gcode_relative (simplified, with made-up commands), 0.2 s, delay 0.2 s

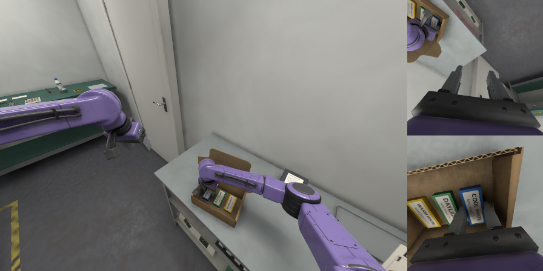R 541 -80 33, 10 -8 -99, 58 81 0, 39. L 532 190 383, 37 -7 -93, 17 98 0, 57. Base. Camera 137 -8 715, 80 -8 -60, -10 -100 0

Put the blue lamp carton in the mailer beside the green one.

T1 G91 G1 X0.2 Y0.0 Z-1.7 A0.0 B0.0 C0.0 S51.9
